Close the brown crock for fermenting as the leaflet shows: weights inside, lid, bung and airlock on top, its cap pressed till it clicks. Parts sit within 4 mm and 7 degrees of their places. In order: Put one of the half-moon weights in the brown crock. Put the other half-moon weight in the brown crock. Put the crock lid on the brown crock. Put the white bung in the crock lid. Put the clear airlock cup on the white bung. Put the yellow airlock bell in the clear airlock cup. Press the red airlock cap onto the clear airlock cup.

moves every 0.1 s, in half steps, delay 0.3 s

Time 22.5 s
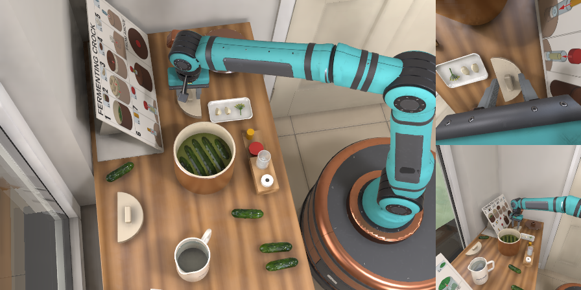C565 R490841445500600500400500491042

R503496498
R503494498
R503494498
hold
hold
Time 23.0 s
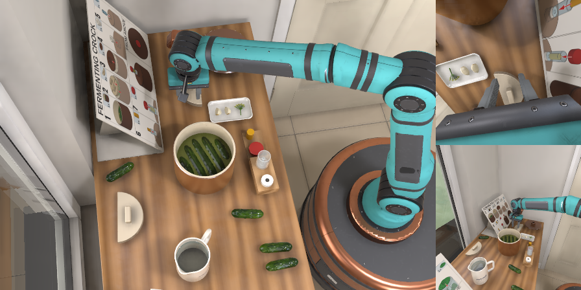C565 R490841445500600500400500491042

R503498510
R504500525
R505502549
R505506566
R506512574500498500500
R504518565
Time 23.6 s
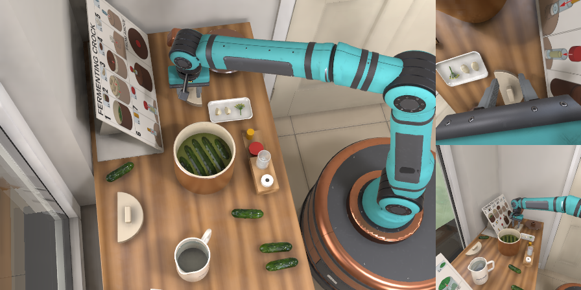C565 R490841448500600500400500491042

R503530540
R503538518
R502536503
R502526499
R502514499
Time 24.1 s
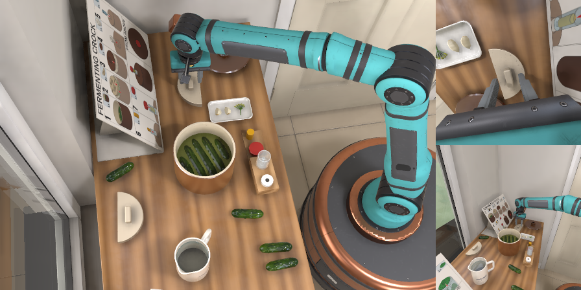C565 R491846462500600500401500490042

hold
hold
R502498499500500500460
R500498497500500500460
R500498497500500500460
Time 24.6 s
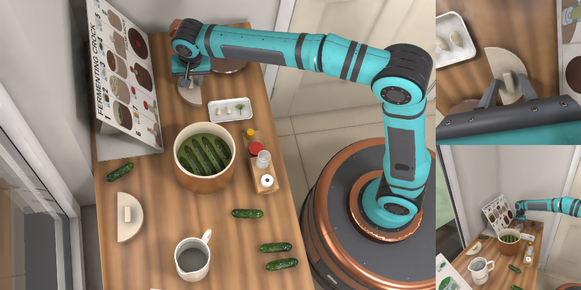C565 R491851463500600500401500490042

R503496498500500500478
R503496498
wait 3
R502482499
R502466499
R502438499
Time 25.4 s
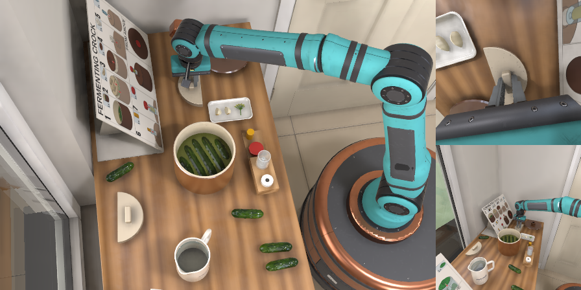C565 R491851462500600500401500490016

R501416494
R501394482500498500500
R503386465500494500500
R505390441500490500500
R506404422500486500500
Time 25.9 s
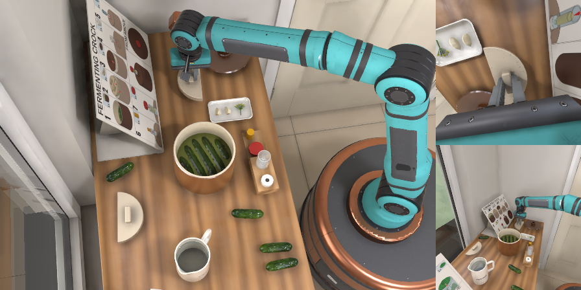C565 R491837461500600500401500490016

R506418402500484500500
R508430391500482500500
R507446384500480500500
R509456380500480500500
R508472376500480500500
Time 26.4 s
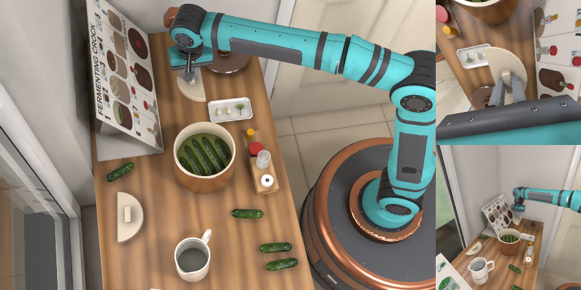C565 R492816443500600500402500479016

R509482373498480501500
R507496374498478501500
R508508376497478500500
R508520381499480498500
R509524393500482500500
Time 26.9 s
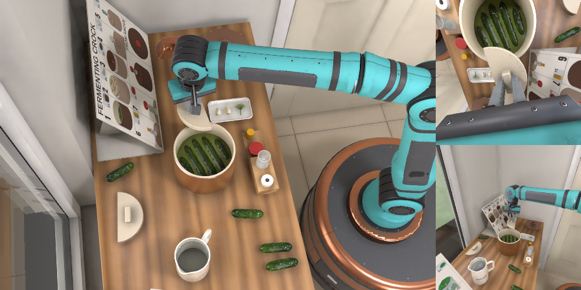C565 R494810414500600501407500462016

R507520420500486500500
R504512446498490501500
R503506475
hold
R502498499
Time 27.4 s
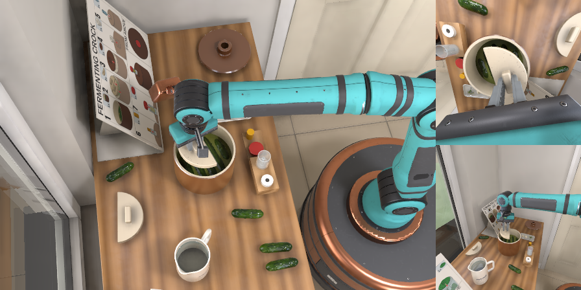C565 R495815392500600501413500450016

hold
hold
hold
hold
hold
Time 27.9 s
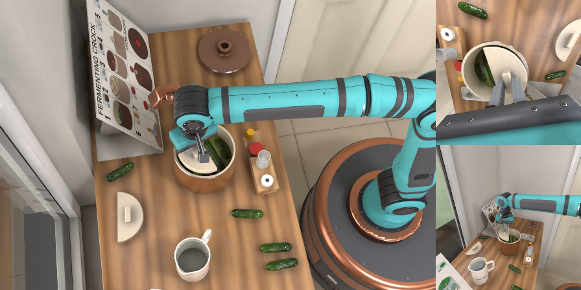C565 R495816391500600500414500450016

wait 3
R502502503
R504510505
R504518505
R502524503
R503534500
R503544500
R503546500
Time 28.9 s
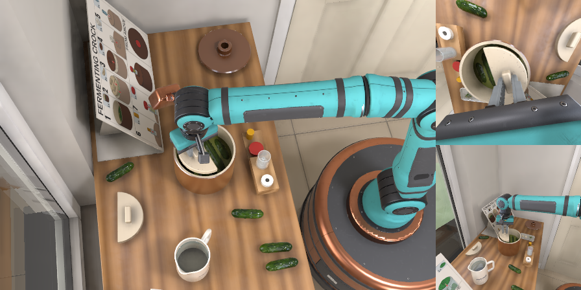C565 R495819391500600500414500450016

R503544500
R502532499
R502520499
hold
hold
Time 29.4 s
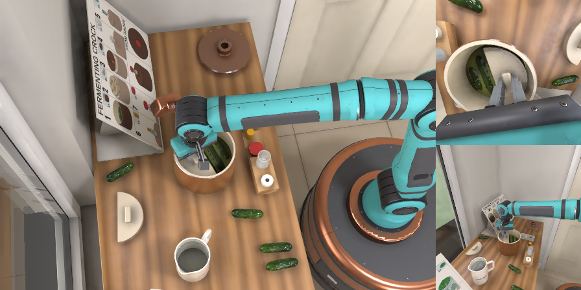C565 R495830391500600500414500450016

hold
R501498502500500500520
hold
hold
hold
hold
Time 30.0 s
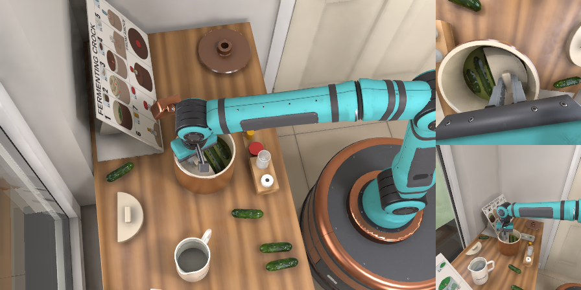C565 R495832391500600500414500450030

hold
R503486500
R502470499
R502444499
R502424493500502500506
R502410476500504500500
R501408452500508500500
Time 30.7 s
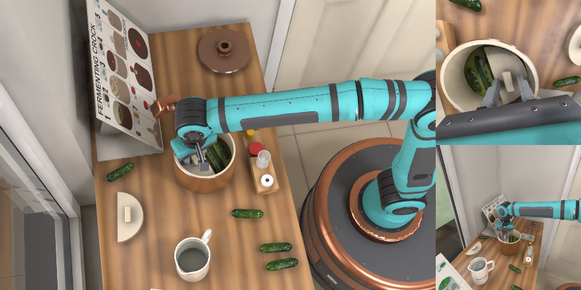C565 R495828391500600500414500450036

R492430423500512500500
R480458407500516500500
R456496406500520500500
R435522418500522500500
R422546437499522498500
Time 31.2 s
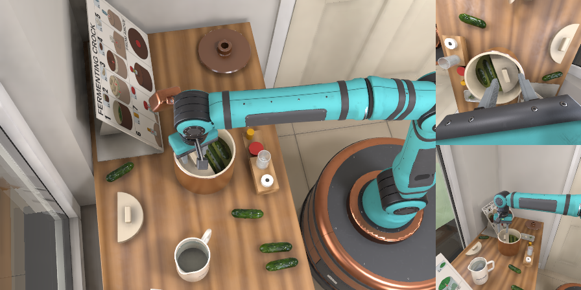C565 R494810381500600500411500455042

R416558453499522498500
R415566464498522501500
R414568470498520501500
R415570474498518501500
R415570477498518501500
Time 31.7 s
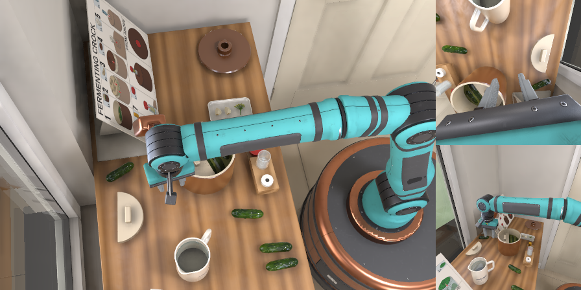C565 R477818364501600501404501472042

R420568478500518500500
R430560481500516500500
R448544484501512502500
R466526491500508503500
R485510497
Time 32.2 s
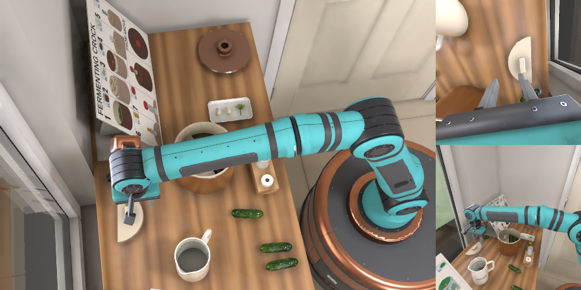C565 R457835358501600500401501487042

hold
hold
hold
hold
hold
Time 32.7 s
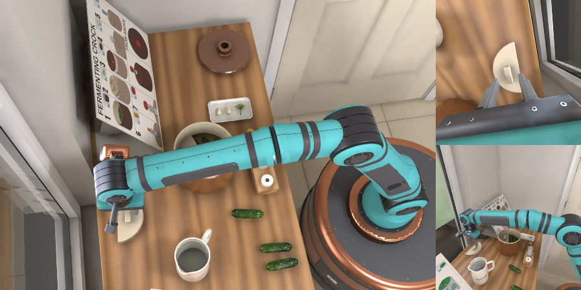C565 R450841356500600500400500492042

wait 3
R502496503
hold
hold
R501498502
hold
hold
R501506502
R502518503
R502536503
R502546503500502500500
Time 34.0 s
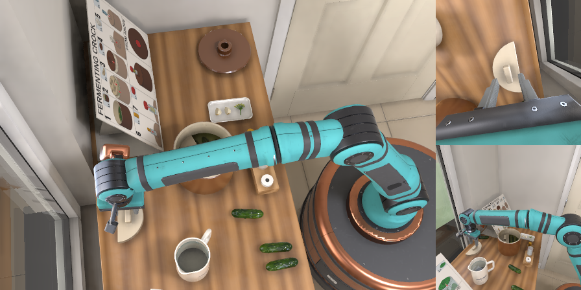C565 R450841357500600500400500492042

R502542503
R501528502
hold
hold
hold
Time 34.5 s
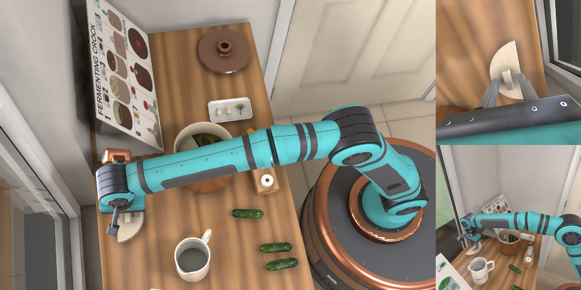C565 R450850357500600500400500492042

R501498502500500500460
R501498502500500500460
R501498502500500500466
hold
hold
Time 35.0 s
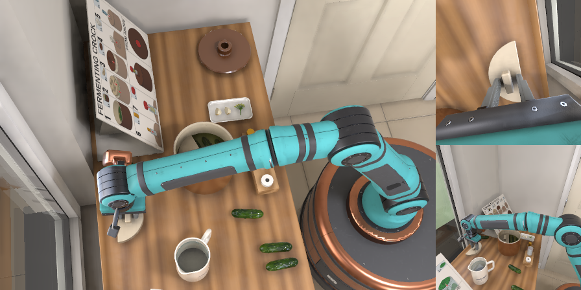C565 R450851357500600500400500492015

hold
hold
R503496500
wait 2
R501484502
R501468502
R503444500
R507422502
R515404503500498500500
R528394507500496500500
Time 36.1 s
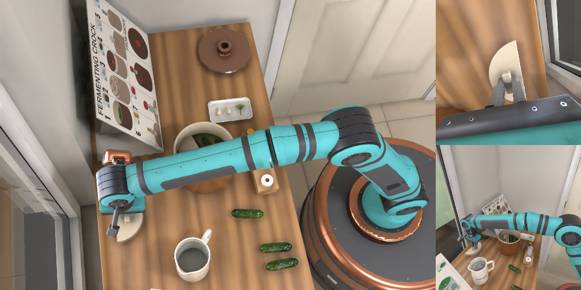C565 R450848357500600500400500492016

R547396509500492500500
R568404513500488500500
R587418519498486501500
R597430524500484500500
R600440532500482500500
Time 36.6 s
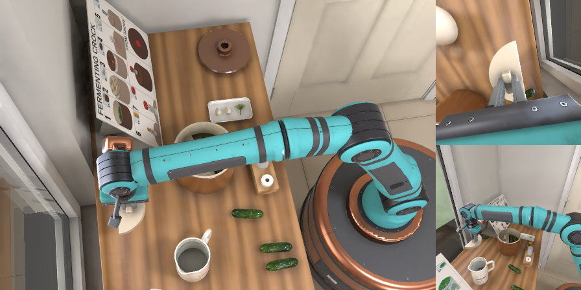C565 R457826358500600501401500489016

R600450539500482500500
R600460552499480498500
R598468563500480500500
R591480574500480500500
R586492583500480500500
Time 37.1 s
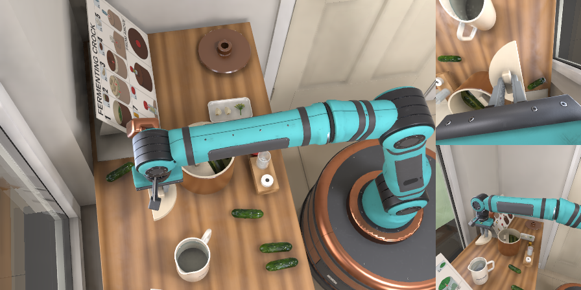C565 R479812365499600500403500475016

R576504590502480499500
R570512592502480499500
R561518590502482499500
R551520584500486500500
R536516563500490500500
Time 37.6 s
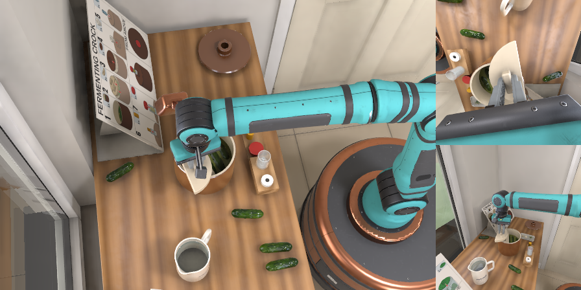C565 R499811384500600500409500459016

R524510542500492500500
R512502519
hold
R501496502
hold
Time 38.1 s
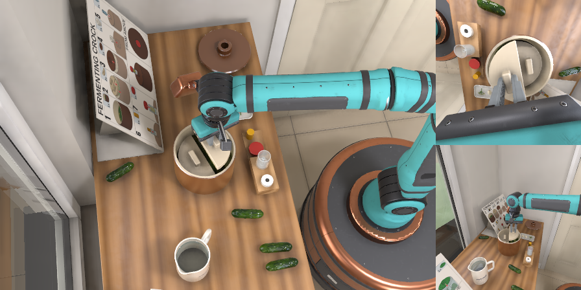C565 R509815399500600499413500450016

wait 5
R503496498
hold
hold
hold
hold
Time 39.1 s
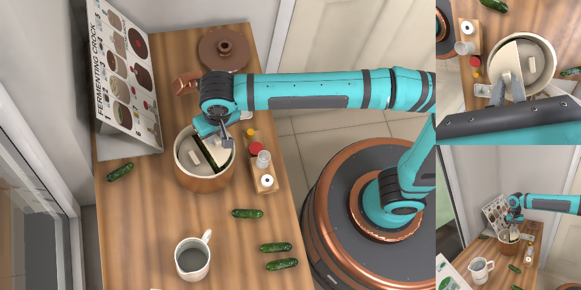C565 R509815399500600500414500450016

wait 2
R500502500
R500512500
R502520499
R503526500
R503534500
R503542500
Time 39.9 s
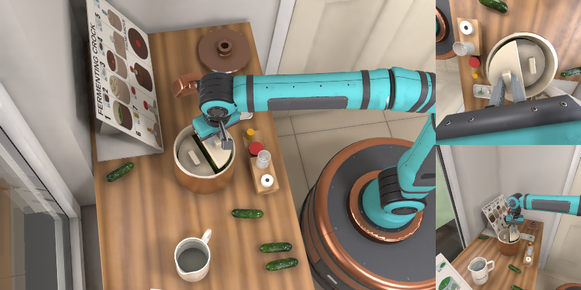C565 R509818399500600500414500450016

R502546499
R502542499
R502532499
R503520500
hold
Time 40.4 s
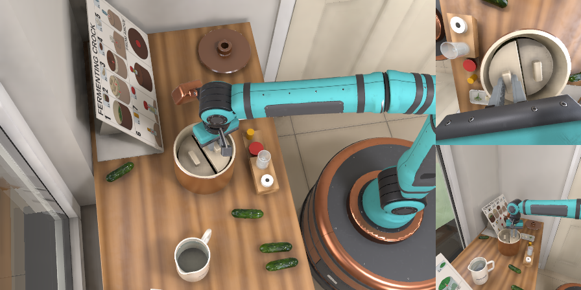C565 R509828399500600500414500450016

R503500500
hold
hold
R502500499500500500520
hold
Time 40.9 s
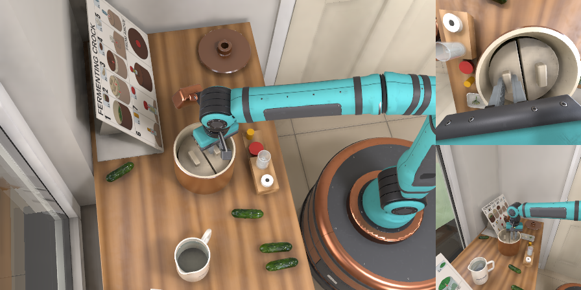C565 R509831399500600500414500450016

hold
hold
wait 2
R503484500
R501466502
R501436502
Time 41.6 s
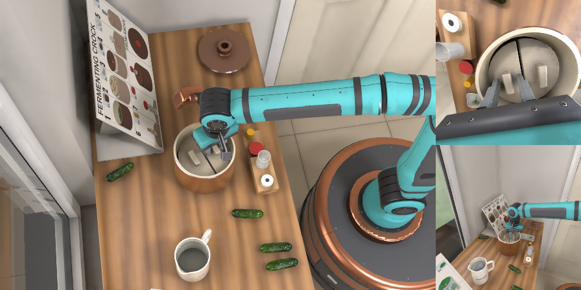C565 R509832399500600500414500450036

R502412506500500500534
R504398522500496500500
R507404545500490500500
R508438577500484500500
R510478603500480500500
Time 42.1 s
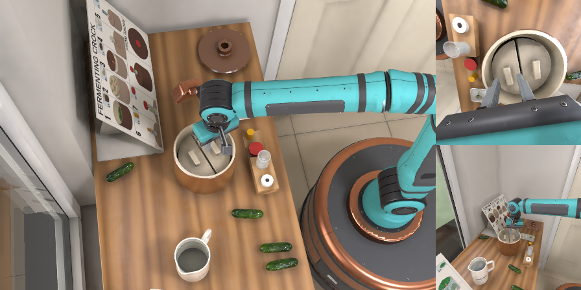C565 R509819400500600500414500450054

R511512617500476500500
R512532619500476500500
R511540617502476499500
R511544617503476500500
R511544617503476500500
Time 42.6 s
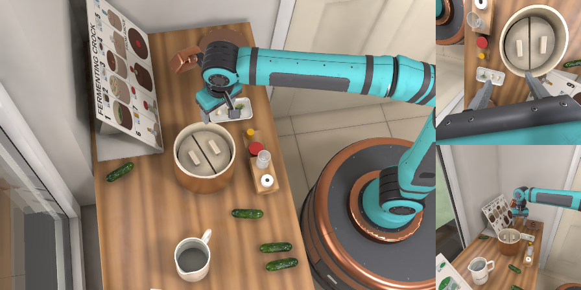C565 R511811421500600499422500437070

R513544616501476502500
R513544616500476500500
R511544617502476499500
R511544617503476500500
R510544616503476500500
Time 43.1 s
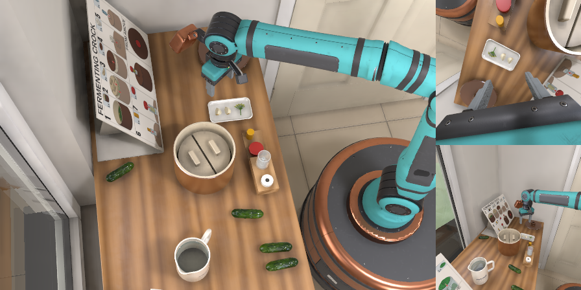C565 R513821449500600499436499423070

R513542616501476502500
R512542614502476499500
R511540610502476499500
R510536598502478499500
R509526574501484502500
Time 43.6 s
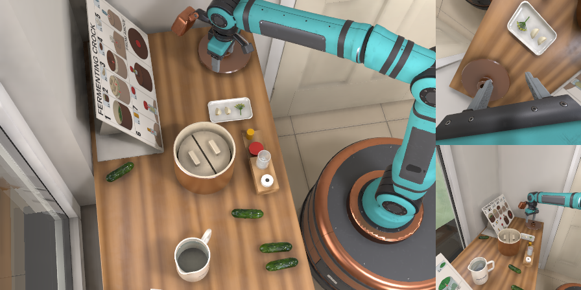C565 R515832477500600499453499412070

R506516548501490502500
R504504522
R503500508
hold
R502498499
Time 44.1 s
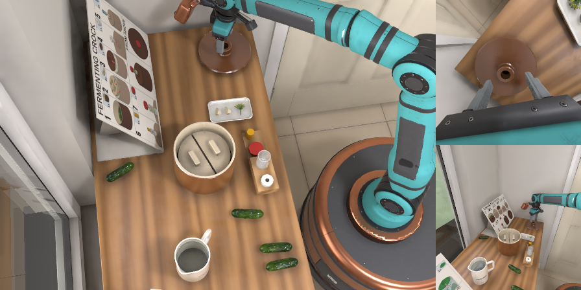C565 R517839495500600500466499406070

hold
hold
hold
R502496496
hold
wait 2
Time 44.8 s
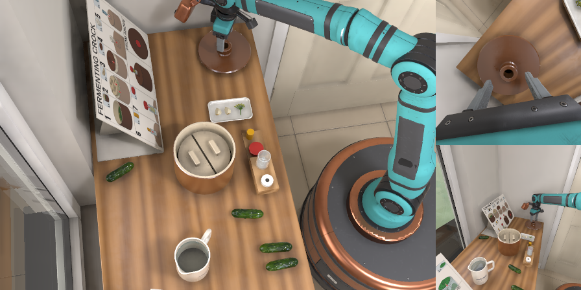C565 R517840496500600500466500406070

R500508497
R502520496
R502538496
R505548496
R503544498
R503530498
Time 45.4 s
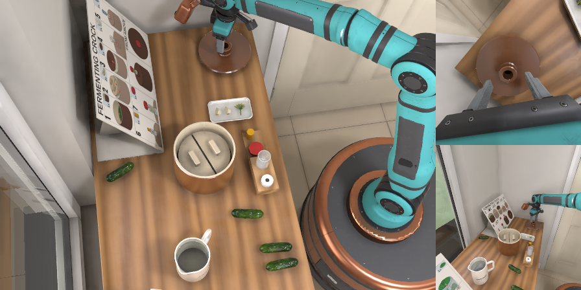C565 R517842495500600500466500406070

R502514499
hold
hold
R500496497500500500460
hold
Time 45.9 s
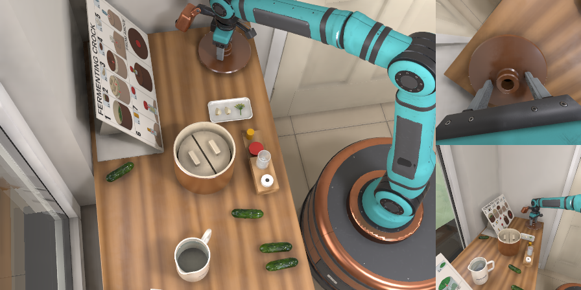C565 R517851495500600500466500406070

hold
hold
hold
hold
R503482498500500500490
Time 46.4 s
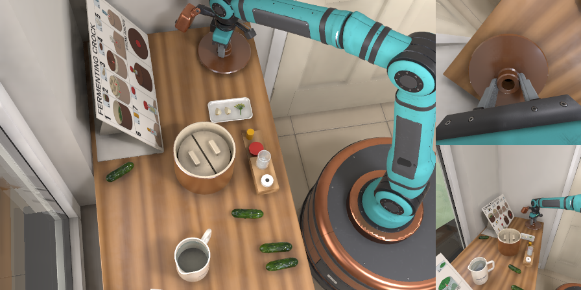C565 R517851495500600500466500406044

R503464498500500500490
R503434498501500502490
R502410493
R497394477
R493390455
R489406423
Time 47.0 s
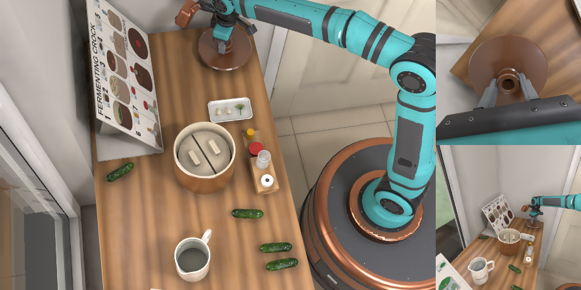C565 R517841495500600500466500406044

R486424400
R484444384
R483452379
R483456379
R482456378
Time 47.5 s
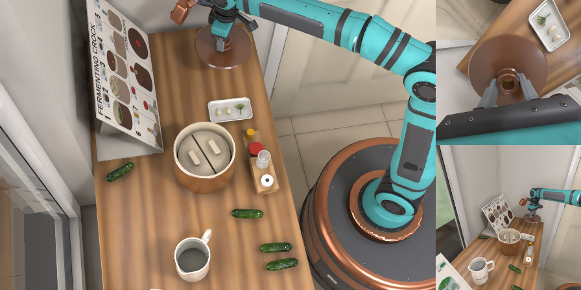C565 R514822477500600501466500406044

R484456377
R484458377
R484462377
R483470375
R481478373
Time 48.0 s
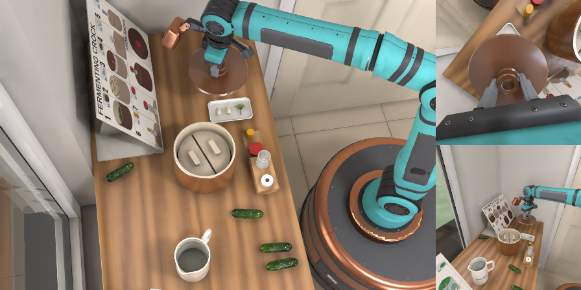C565 R510812448500600501466501406044

R482486371
R482496371
R483508372
R485518381
R486524393
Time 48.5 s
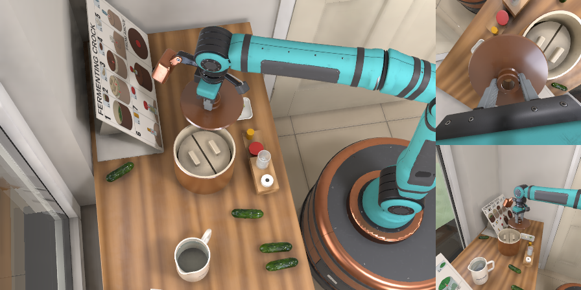C565 R505809419500600501466501406044

R488520418
R493514445
R498506474
hold
hold
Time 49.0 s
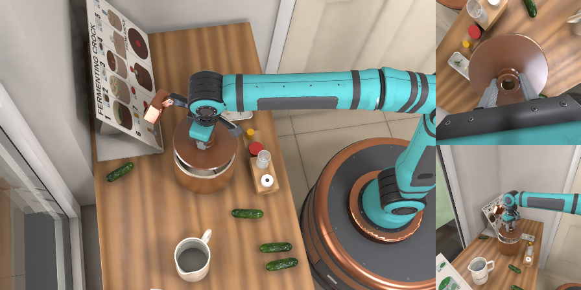C565 R502814396500600501466501406044

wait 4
R501496502
hold
hold
hold
R503502500
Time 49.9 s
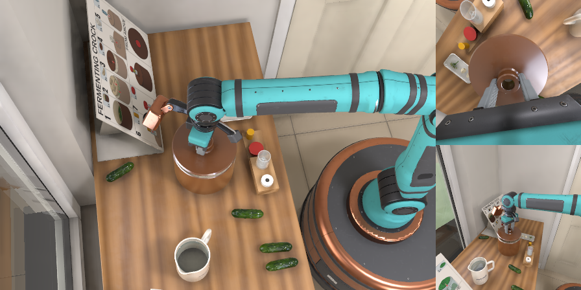C565 R502815395500600500466500406044

R503510500
R503514500
R503514500
R503514500
R503512500
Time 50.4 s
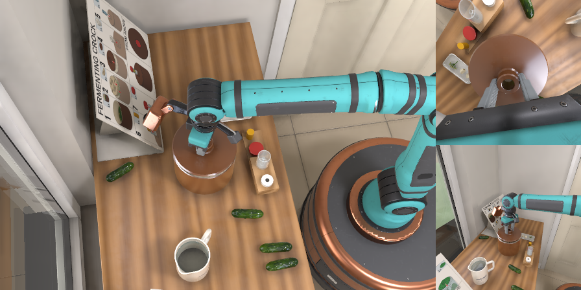C565 R502817395500600500466500406044

R502506499
hold
hold
hold
R503500500500500500518
